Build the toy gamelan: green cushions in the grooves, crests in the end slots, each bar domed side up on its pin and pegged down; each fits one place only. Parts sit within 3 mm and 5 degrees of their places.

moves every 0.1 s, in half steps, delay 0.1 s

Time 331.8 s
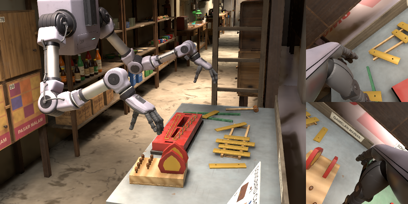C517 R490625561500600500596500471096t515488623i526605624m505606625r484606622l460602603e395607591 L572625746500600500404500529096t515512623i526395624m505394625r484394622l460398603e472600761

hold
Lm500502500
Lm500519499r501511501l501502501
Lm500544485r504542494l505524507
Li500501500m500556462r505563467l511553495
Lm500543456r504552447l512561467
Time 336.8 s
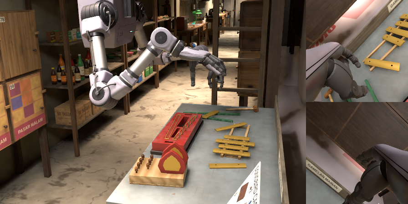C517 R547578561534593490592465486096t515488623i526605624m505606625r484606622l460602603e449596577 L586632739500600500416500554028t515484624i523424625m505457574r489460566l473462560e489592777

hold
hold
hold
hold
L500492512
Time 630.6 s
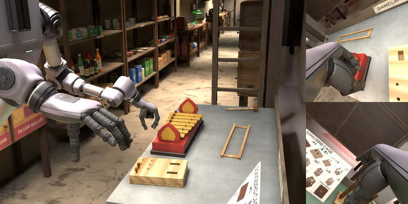C517 R471578410534593490592464484096t515488623i526605624m505606625r484606622l460602603e374596428 L490644610502600502407502463022t515472624i522435625m505434625r489459566l473462559e388594625

L466536403498516502500
L467544408498514502500
L469558418498512500500
L476566433498510500500
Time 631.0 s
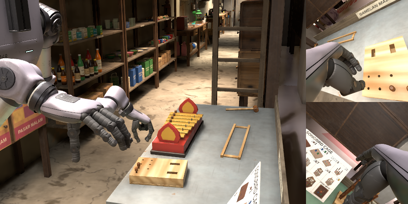C517 R471578410534593489592464484096t515488623i526605624m505606625r484606622l460602603e374596428 L483652590500600501404500473022t515472624i522435625m505434625r489459566l473462559e379603599

L484564456498508500500
L490552477
L495534493
hold
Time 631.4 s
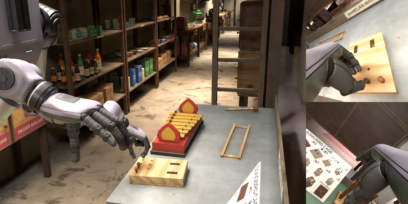C517 R471578410534593490592464484096t515488623i526605624m505606625r484606622l460602603e373596428 L480663582500600500403500477022t515472624i522435625m505434625r489459566l473462559e377605591

hold
hold
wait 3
L500498502
hold
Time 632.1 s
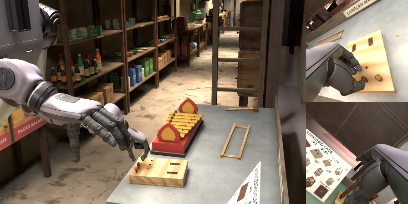C517 R471578410534593490592465484096t515488623i526605624m505606625r484606622l460602603e373596428 L480665582500600500403500477022t515472624i522435625m505434625r489459566l473462559e377605591

hold
hold
L502510500t500501500i500499500m500499500
L502518502
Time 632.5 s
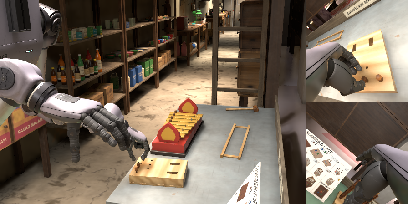C517 R471578410534593490592465484096t515488623i526605624m505606625r484606622l460602603e373596428 L480665582500600500403500477022t515472624i522435625m505434625r489459566l473462559e377605591

L502524500
L500524500
L500520500
L500516500
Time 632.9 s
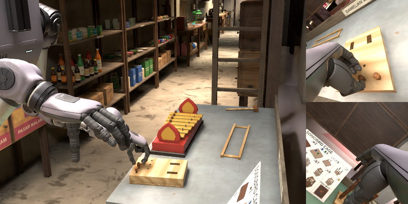C517 R471578410534593490592465484096t515488623i526605624m505606625r484606622l460602603e373596428 L480670582500600500403500477024t515472624i522434625m505433625r489459566l473462559e378605591

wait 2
L500500500
hold
Lt500498500m500502500
Lt500495500i500504500m500505500
Lm500505500
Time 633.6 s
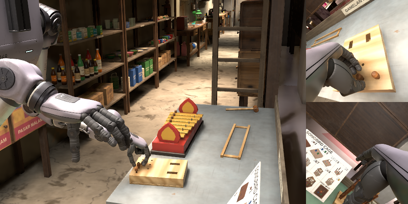C517 R471578410534593490592465484096t515488623i526605624m505606625r484606622l460602603e373596428 L480671582500600500403500477021t515471624i522434625m505435625r489459566l473462559e378605590

Lt500496500m500505500
Lt500496500i500504500m500505500
Lt500496500i500504500m500505500
Lt500496500m500505500
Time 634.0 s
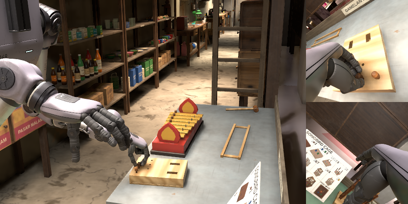C517 R471578410534593490592465484096t515488623i526605624m505606625r484606622l460602603e373596428 L480671582500600500403500477010t515466624i522440625m505442626r489459566l473462559e378605590

Lt500496500i500504500m500506500
Lt500501500i500504501m500500499
Lt500495499i500501500m500503499
Lt501487496i500503498m500505497r500500498l500500498
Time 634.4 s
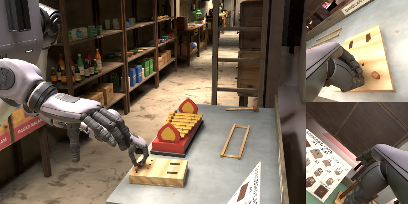C517 R471578410534593490592465484096t515488623i526605624m505606625r484606622l460602603e373596428 L480671582500600500403500477008t515466625i521442626m505443625r489459566l473462559e378605590

Lt502480493i500506496m500509496r500500497
Lt502485495m500507497l500500497
Li499508497m500508496r500500497
Lr500500497l500500498
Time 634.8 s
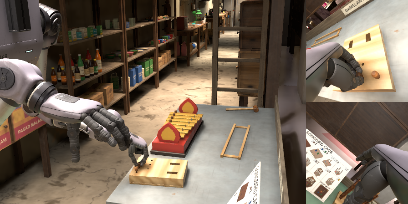C517 R471578410534593490592465484096t515488623i526605624m505606625r484606622l460602603e373596428 L480671582500600500403500477005t515463624i522441625m505444625r489459562l473462556e378605590

Lm500508497l500500498
Lt501486495r500500497l500500498
L500496500
L500480500r500499497l500499498
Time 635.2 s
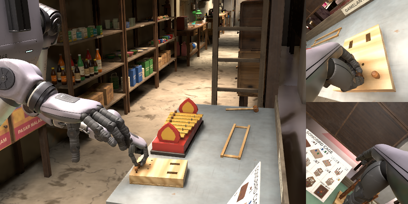C517 R471578410534593490592465484096t515488623i526605624m505606625r484606622l460602603e373596428 L480671582500600500403500477005t515463624i522441625m505445626r488459559l473462554e378605590

L500462500
L502452500t501485494i499509497r500499498l500499498
L502444502m500508496r500499499l500499498
L506424513r500499499
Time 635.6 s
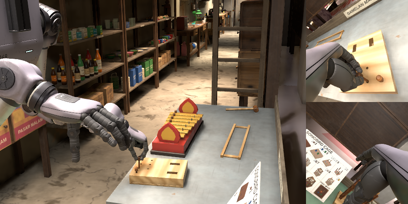C517 R471578410534593490592465484096t515488623i526605624m505606625r484606622l460602603e373596428 L480661582500600500403500477005t515463624i522441625m505445626r488458556l473461552e377604592

L511408528500496500500r500499499l500499499
L520406551500492502500t501483494i499510497
L527418568500488502500t502481493m500509495
L536432583500484500500
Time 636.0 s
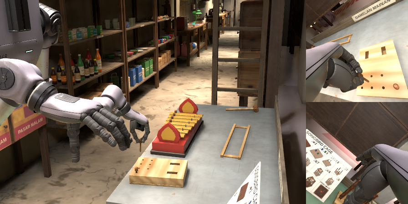C517 R471578410534593490592465484096t515488623i526605624m505606625r484606622l460602603e373596428 L484643592500600500404500472004t515463624i521441625m505445625r488457555l472460551e382602608

L537446591500484500500i499511496
L540456598502482500500
L541468602502482502500
L541478600500482500500
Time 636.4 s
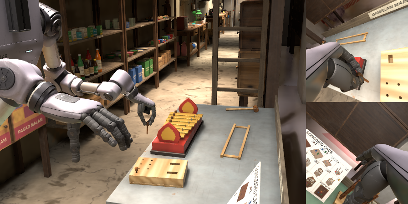C517 R471578410534593490592465484096t515488623i526605624m505606625r484606622l460602603e373596428 L492634612500600500408500460004t515463624i521441625m505445625r488457555l472460551e395584639

L541484602500482500500
L542490606500482500500
L544496604500482500500
L544504604500480500500
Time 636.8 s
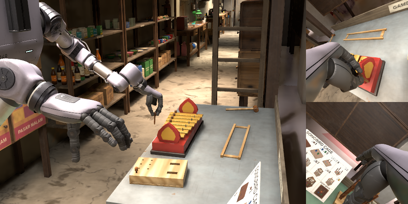C517 R471578410534593490592465484096t515488623i526605624m505606625r484606622l460602603e373596428 L500632634500600500414499449004t515463624i521441625m505445625r488457555l472460551e410554658

L543512602502480498500
L541522602502482498500
L539532601502482500500
L534546587502484500500
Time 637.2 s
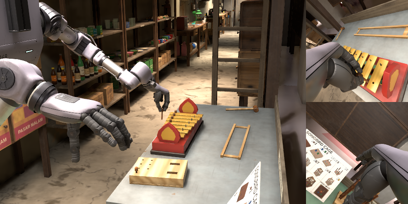C517 R471578410534593490592465484096t515488623i526605624m505606625r484606622l460602603e373596428 L509636656500600500422500437004t515463624i521441625m505445625r488457555l472460551e413559656

L529560570502486500500
L518564543
L510554521502496500500
L501534506
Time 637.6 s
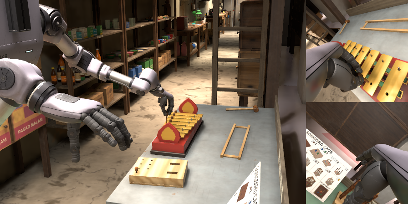C517 R471578410534593490592464484096t515488623i526605624m505606625r484606622l460602603e373596428 L513647667500600500427500432004t515463624i521441625m505445625r488457555l472460551e416575645

L500514498
hold
hold
hold
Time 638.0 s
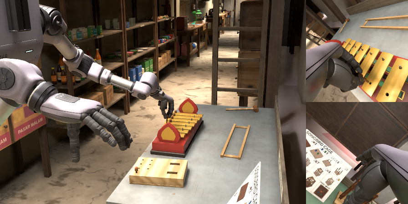C517 R471578410534593490592464484096t515488623i526605624m505606625r484606622l460602603e373596428 L513649667500600500427500432004t515463624i521441625m505445625r488457555l472460551e416577643

hold
L500500498
hold
L500502498
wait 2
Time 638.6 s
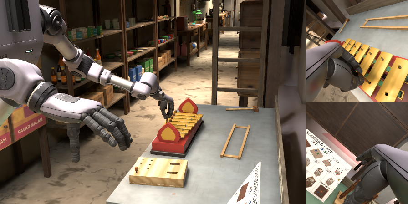C517 R471578410534593490592465484096t515488623i526605624m505606625r484606622l460602603e373596428 L513649666500600500427500432004t515463624i521441625m505445625r488457555l472460551e416578643

L500500500500500498500
L498504502499500496500
L496508503499500494500
L494510503499500494500
L496512503
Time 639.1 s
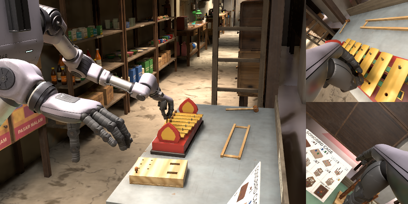C517 R471578410534593490592465484096t515488623i526605624m505606625r484606622l460602603e373596428 L513650666503600500427502432004t515463624i521441625m505445625r488457555l472460551e414578643

L500510502
L502508500
L500506500
L498506500
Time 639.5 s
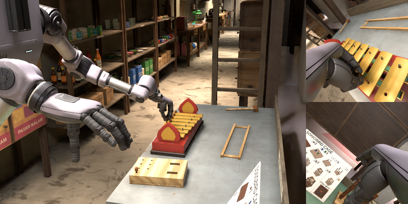C517 R471578410534593490592465484096t515488623i526605624m505606625r484606622l460602603e373596428 L513652667504600500427503432004t515463624i521441625m505445625r488457555l472460551e414579642

L500508500
L500510500t501482493i499512495m500508496
L500510498
L500510500
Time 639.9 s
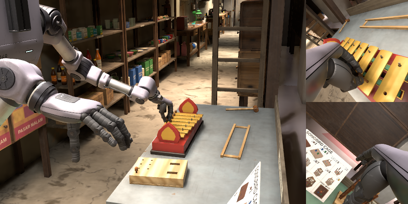C517 R471578410534593490592465484096t515488623i526605624m505606625r484606622l460602603e373596428 L513654667504600500427503432004t515463624i521442625m505445625r488457555l472460551e415580640

L502510500
L500512500
L500512498
L500510500
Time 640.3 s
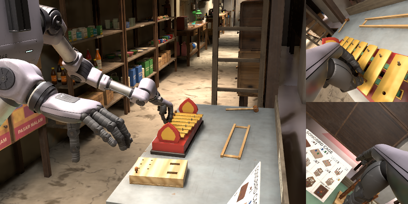C517 R471578410534593490592465484096t515488623i526605624m505606625r484606622l460602603e373596428 L513656667504600500427503432004t514463624i521442625m505445625r488457555l472460551e415582639

L500508500
L500508500
L500508500
L500506500
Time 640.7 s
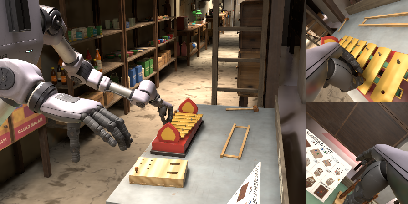C517 R471578410534593490592465484096t515488623i526605624m505606625r484606622l460602603e373596428 L513658667504600500427503432004t514463624i521442625m505445625r488457555l472460551e416583637

L500506500
L500510500
L500512500
L500512500
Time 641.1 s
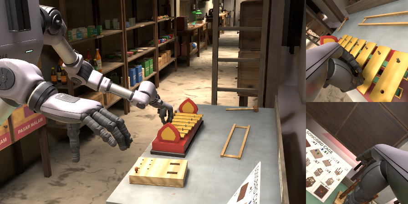C517 R471578410534593490592465484096t515488623i526605624m505606625r484606622l460602603e373596428 L513660667504600500427502432004t514463624i521442625m505445625r488457555l472460551e416585636

L500510500
L500510500
L500510500
L500508500
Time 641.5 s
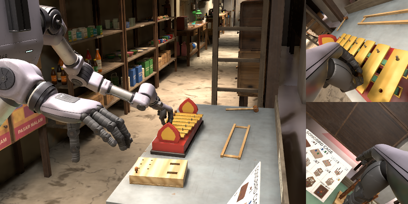C517 R471578410534593490592465484096t515488623i526605624m505606625r484606622l460602603e373596428 L513662667504600500427503432004t514463624i521442625m505445625r488457555l472460551e417586635

hold
hold
hold
hold
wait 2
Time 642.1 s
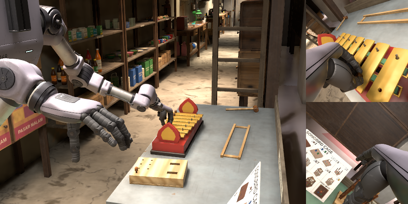C517 R471578410534593490592465484096t515488623i526605624m505606625r484606622l460602603e373596428 L513663667504600500427503432004t514463624i521442625m505445625r488457555l472460551e417586634

hold
L502500502t501490497i499507498m500505498
Lt500499500i500501500m500501500
L500502500t500501500i500499500m500499500
hold
Lt500500499i500499499m500499499
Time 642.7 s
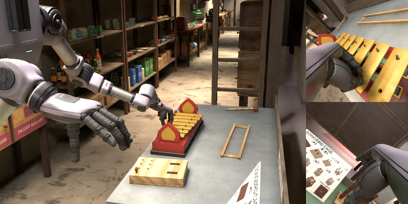C517 R471578410534593490592465484096t515488623i526605624m505606625r484606622l460602603e373596428 L513663667504600500427503432008t514465625i522441625m505444626r488457555l472460551e417586634

L500500500i500499500m500499500
Lt500504500i500495500m500495500
L500498500t500502500i500497500m500494500r500501503l500501503
L500482500t501505500i500495500m500492500r500502504l500501504
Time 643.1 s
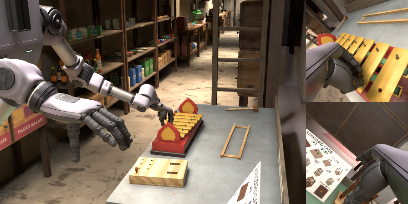C517 R471578410534593490592465484096t515488623i526605624m505606625r484606622l460602603e373596428 L513663667504600500427503432010t514466624i522439625m505442625r488457555l472460551e417586634

L500462500t501505500i500495500m500494500r500501505l500501504
L496438491500504500500i500497500r500501506l500501504
L489424476500510500500r500501506l500501504
L480430447500518502500
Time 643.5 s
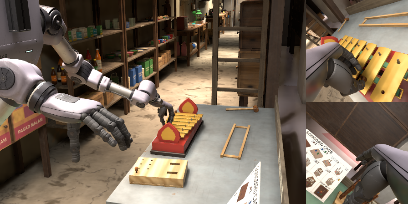C517 R471578410534593490592464484096t515488623i526605624m505606625r484606622l460602603e373596428 L512653665504600500426503433023t515472624i522433625m505434625r489459562l473462556e413578643

L471446420500526502500l500500502
L464464403498530502500r500500501l500500501
L461474399498532502500r500500501
L461482399498532502500
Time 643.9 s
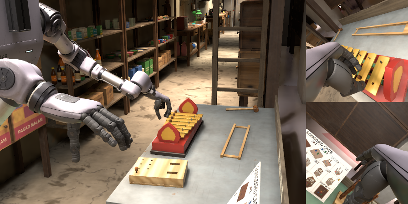C517 R471578410534593490592465484096t515488623i526605624m505606625r484606622l460602603e373596428 L506643649503600500415503448024t515473624i522433625m505434625r489460565l473462559e406567652

L461488397498534502500
L461494397498534502500
L461498397498532502500
L460504395498534502500
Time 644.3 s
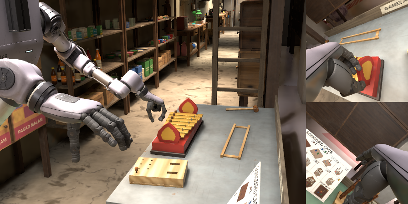C517 R471578410534593490592465484096t515488623i526605624m505606625r484606622l460602603e373596428 L498640628502600500405502469024t515473624i522433625m505434625r489460566l473462559e400570650

L462508395500534502500
L463512397500534500500
L463516397498532500500
L461520399498532502500
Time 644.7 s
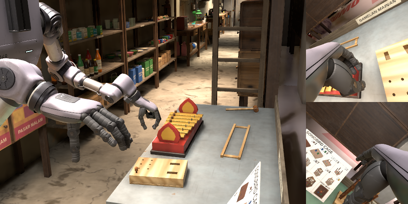C517 R471578410534593490592465484096t515488623i526605624m505606625r484606622l460602603e373596428 L490642606502600500400502493024t515473624i522433625m505434625r489460566l473462559e389587634

L464526403500532502500
L464536405500532500500
L465544407500530500500
L469556418500526502500
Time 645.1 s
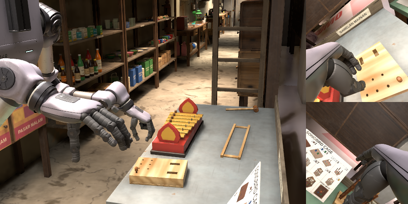C517 R471578410534593489592464484096t515488623i526605624m505606625r484606622l460602603e374596428 L484647588501600500401501513024t515473624i522433625m505434625r489460566l473462559e382598616

L476564435500522502500
L484564456500516500500
L489556476
L497534492500502500500
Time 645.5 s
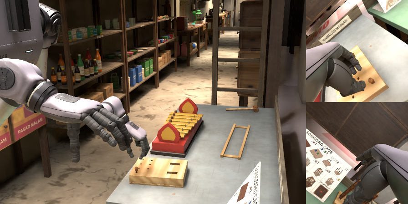C517 R471578410534593489592464484096t515488623i526605624m505606625r484606622l460602603e374596428 L478660574500600500404500529024t515473624i522433625m505434625r489460566l473462559e377603597

hold
L500502500
hold
hold
hold
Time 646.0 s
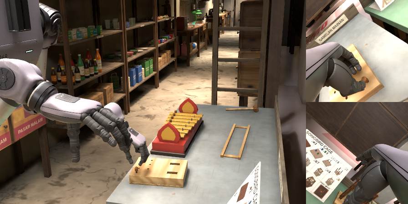C517 R471578410534593490592465484096t515488623i526605624m505606625r484606622l460602603e373596428 L478665572500600500404500530024t515473624i522433625m505434625r489460566l473462559e377604595

L500508500
L498516498
L498524498
L500524500
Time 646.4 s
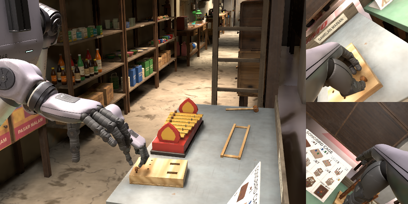C517 R471578410534593490592465484096t515488623i526605624m505606625r484606622l460602603e373596428 L478667572500600500404500530024t515473624i522433625m505434625r489460566l473462559e377604594

L500522500
L500516500
hold
hold
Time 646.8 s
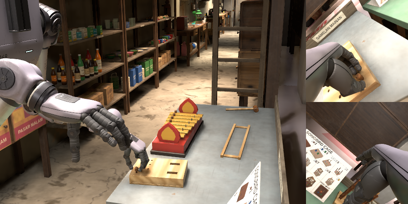C517 R471578410534593490592465484096t515488623i526605624m505606625r484606622l460602603e373596428 L478671572500600500404500530024t515473624i522433625m505434625r489460566l473462559e377604593

hold
Lt500498500i500502500m500504500
Lt500496500i500503500m500505500
Li500503500m500505500
Lt500497500i500504500m500505500
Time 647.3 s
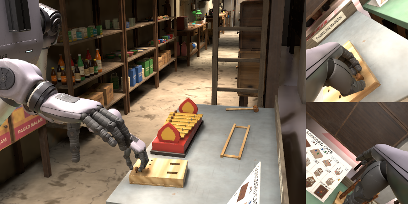C517 R471578410534593490592465484096t515488623i526605624m505606625r484606622l460602603e373596428 L478671572500600500404500530019t515470624i522435625m505438625r489460566l473462559e377604593

Lt500497500i500504500m500505500
Lt500497500i500504500m500505500
Lt500497500i500504500m500505500
Lt500497500i500504500m500505500
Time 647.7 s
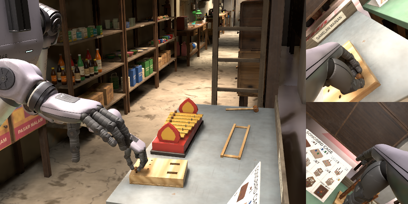C517 R471578410534593490592465484096t515488623i526605624m505606625r484606622l460602603e373596428 L478671572500600500404500530011t515467624i522439625m505443625r489460566l473462559e377604593

Lt500499500i500504500m500506499
Lt500498499i500501500m500502499
Lt501489497i500503499m500504498r500500498l500500499
Lt502482494i500506497m500506496r500500497l500500497
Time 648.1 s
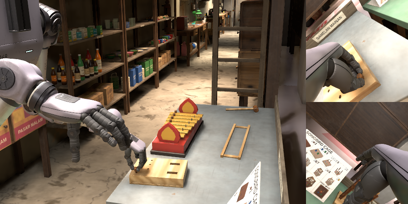C517 R471578410534593490592465484096t515488623i526605624m505606625r484606622l460602603e373596428 L478671572500600500404500530008t515467624i521442625m505447626r489460566l473462559e377604593

Lt502480493i499509496m500508495
Li499511496m500509496r500500497
Lt501483494i499512496m500507497r500500497l500500498
Li499514495m500503499l500500498
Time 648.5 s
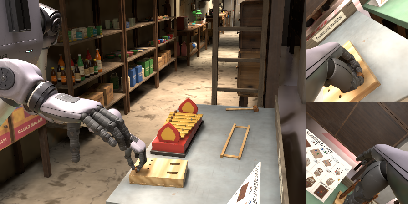C517 R471578410534593490592465484096t515488623i526605624m505606625r484606622l460602603e373596428 L478671572500600500404500530002t516462623i522440625m505451623r489460563l473462556e377604593

Lm500501500r500500497l500500498
L500490500m500500501l500499498
L500472500
L502456500r500499498l500499498
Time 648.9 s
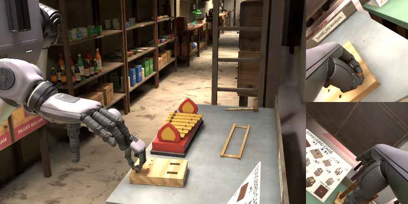C517 R471578410534593490592465484096t515488623i526605624m505606625r484606622l460602603e373596428 L478669572500600500404500530001t515462623i522440626m505452623r489460559l473462554e377604594

L500446500
L503432508498498500500
L508414519498494500500i499515495r500499498l500499499
L517404539500486500500
